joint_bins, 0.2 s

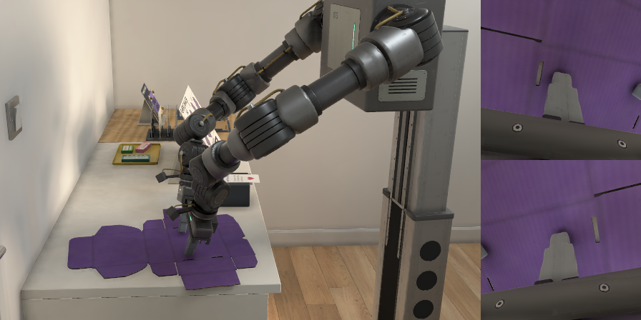R joints 46 21 -75 73 -49 -30 117, 535 -101 18, 21 29 -94, 3 -96 -28, 0. L joints 64 12 -113 74 -33 -19 148, 530 42 19, 23 -29 -93, 3 -95 30, 0. Torso joints 904. Base. Camera 679 1500 745, -18 -93 -31, -98 18 1

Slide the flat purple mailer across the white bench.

130 130 131 142 117 118 140 0 127 133 128 135 129 124 127 1 128 128 128 128
